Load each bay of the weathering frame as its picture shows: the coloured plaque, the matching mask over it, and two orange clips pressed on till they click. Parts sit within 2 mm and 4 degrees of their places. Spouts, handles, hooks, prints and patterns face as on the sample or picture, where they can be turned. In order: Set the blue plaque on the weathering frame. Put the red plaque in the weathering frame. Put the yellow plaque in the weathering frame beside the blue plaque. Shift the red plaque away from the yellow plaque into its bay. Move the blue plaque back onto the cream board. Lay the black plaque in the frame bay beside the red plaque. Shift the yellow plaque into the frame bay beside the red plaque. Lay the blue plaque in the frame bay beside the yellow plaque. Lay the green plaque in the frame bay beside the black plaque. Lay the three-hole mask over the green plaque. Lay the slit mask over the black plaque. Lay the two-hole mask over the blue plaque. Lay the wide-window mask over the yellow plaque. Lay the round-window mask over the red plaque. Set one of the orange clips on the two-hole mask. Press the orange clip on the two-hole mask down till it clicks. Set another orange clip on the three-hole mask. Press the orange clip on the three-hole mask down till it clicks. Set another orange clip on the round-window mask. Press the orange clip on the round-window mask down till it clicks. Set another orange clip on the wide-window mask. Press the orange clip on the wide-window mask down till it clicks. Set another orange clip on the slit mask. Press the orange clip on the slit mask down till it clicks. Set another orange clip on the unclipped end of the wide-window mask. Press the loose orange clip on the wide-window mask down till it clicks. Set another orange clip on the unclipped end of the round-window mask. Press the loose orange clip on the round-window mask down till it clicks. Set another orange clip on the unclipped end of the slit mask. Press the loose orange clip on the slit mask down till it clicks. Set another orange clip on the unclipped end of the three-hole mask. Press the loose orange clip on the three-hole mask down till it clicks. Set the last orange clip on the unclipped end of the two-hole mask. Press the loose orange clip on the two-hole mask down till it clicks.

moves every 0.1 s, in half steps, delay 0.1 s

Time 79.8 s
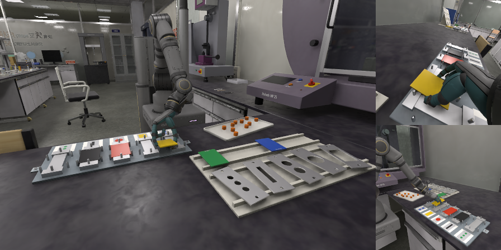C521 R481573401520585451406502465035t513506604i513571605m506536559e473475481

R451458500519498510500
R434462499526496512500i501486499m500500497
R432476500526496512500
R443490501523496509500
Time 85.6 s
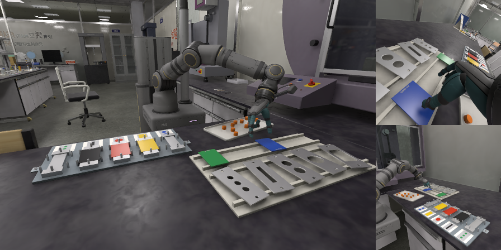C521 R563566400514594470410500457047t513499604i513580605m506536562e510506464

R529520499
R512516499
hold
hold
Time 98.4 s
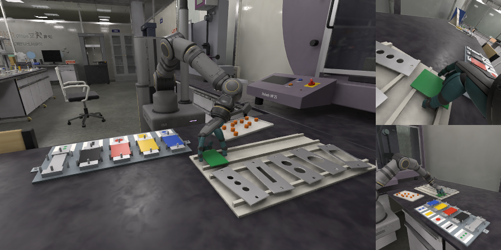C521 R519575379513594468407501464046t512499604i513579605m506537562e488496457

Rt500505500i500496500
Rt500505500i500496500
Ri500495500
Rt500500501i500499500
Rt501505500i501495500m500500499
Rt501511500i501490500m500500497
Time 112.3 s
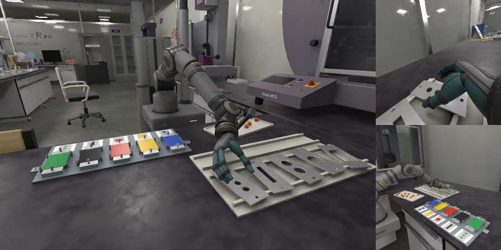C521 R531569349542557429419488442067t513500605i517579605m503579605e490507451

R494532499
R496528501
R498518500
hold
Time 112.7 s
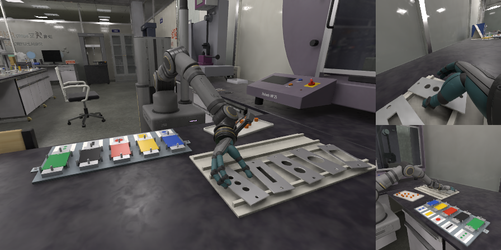C521 R530573349542557429419487442067t513500605i517579605m503579605e491509450

hold
R500500500
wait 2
Rt500504499i500493500m500494500
Rt500510499i500488500m500489500
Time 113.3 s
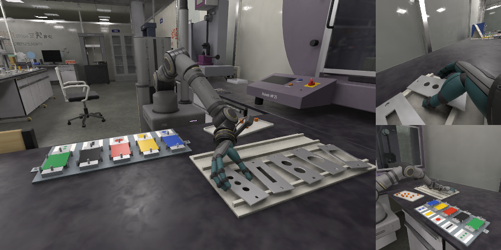C521 R530574349542557429419488442066t513500605i517579605m503579605e491510450

Rt500511500i500494500m500489500
Rt500505500i500494500m500495500
Ri500499501m500499500
Rt500509500i500495500m500498499
Rt500514499i500493499m500495499
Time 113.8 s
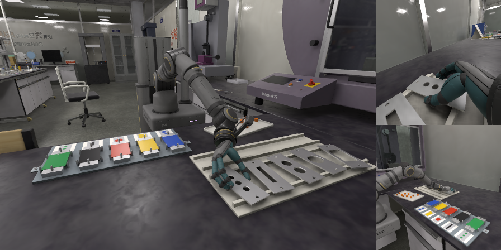C521 R530574349542557429419488442052t513506604i517569605m503572605e491510450

Rt500514499i500493499
R496486499t500513499i500493499m500490499
R488462501m500488499
R463446507t500512499i500496500
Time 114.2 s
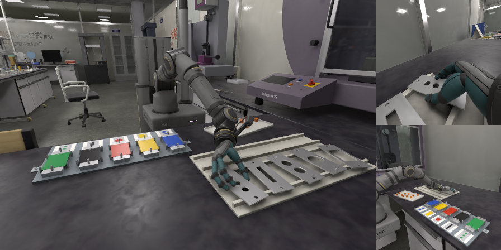C521 R530574349542557429419488442045t513510604i517561604m503575605e491509450

R426446518500502500500
R393458524500504500500m501488498
R371474529500506500500
R363486531t499512499i500501500m501490499e435442528
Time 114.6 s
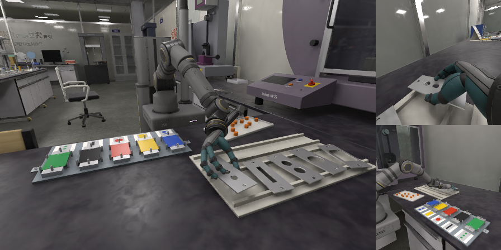C521 R521566351541557429419487443043t513510605i517558604m502574606e486501453

R360494532500506500500t499511499
R360496534502506500500t499510499i500502500m501491499
R360498534502506500500t499509499m501490499
R358498534500506500500t499510499m501488498
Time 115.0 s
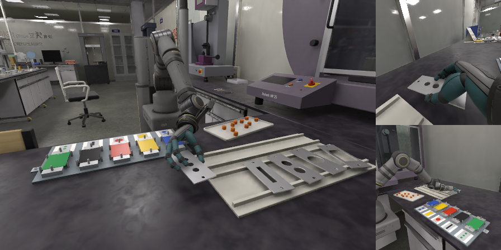C521 R499565355539557428417487445044t513510605i517559604m503574606e476492458

R358498532500506500500t499512499i500499500
R358498532
R360498532502506500500t499513499
R360498534
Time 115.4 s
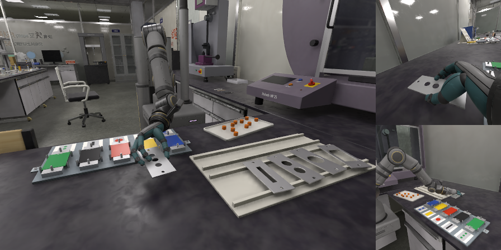C521 R477564361537557427416487448044t513510605i517559604m503574605e467487462

R360498532500506500500t499512499m501489499
R360500532500506500500
R360498532500506500500
R360498534500506500500t500511499
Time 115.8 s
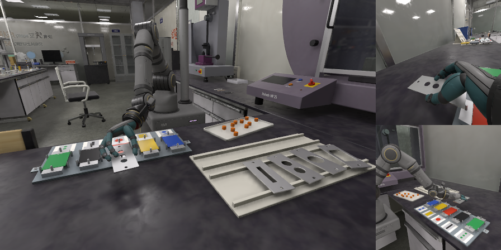C521 R455564366535557426414488450044t512510605i517558604m504574606e459485467

R358498534m500488498
R358498532500506500500
R360498532
R363500531500506500500
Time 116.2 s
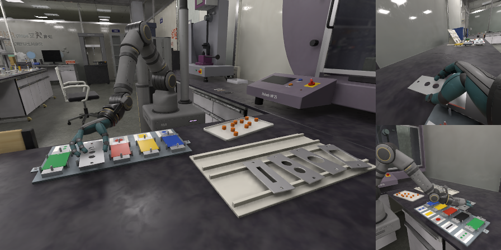C521 R433564371533557425413488452044t512510605i517558604m503574606e450484471

R366502532
R383508528500506502500
R411514522
R444520514e463520507
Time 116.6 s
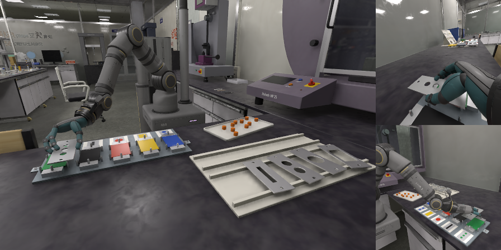C521 R411564376531557424412488455044t512510605i517558604m503574606e440487474

R470520505
R488518501
R496510501500500500500
Ri500501500m501489499
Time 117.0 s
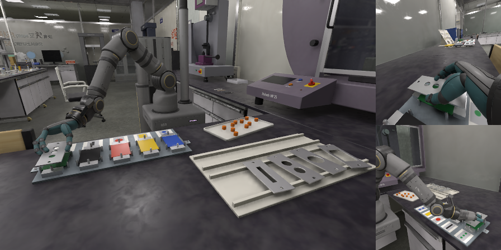C521 R404567377530557424411487456044t512510605i517558604m503574606e435490475

hold
hold
hold
Rt500512499i500499500m500488498
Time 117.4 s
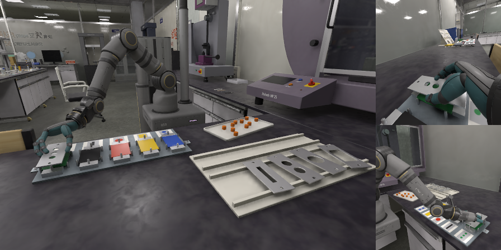C521 R404568377530557424411488456044t512510605i517559604m504574606e435490475

Rt500513499
R504500499
hold
hold
Rt500511499m501490499
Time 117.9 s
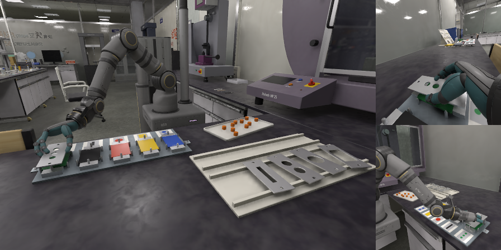C521 R404568377530557424411488456044t512510605i517558604m503574606e435490475

hold
R500498498i500501500
Rm500488498
hold
Ri500499500
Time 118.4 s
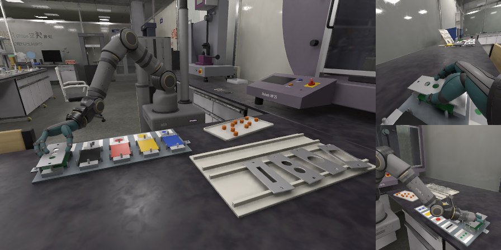C521 R404568377530557424411488456044t512510605i517559604m503574606e435490475

Rt500512498m501488498
hold
hold
R500504502498500499500t500511499i500501500m501490499
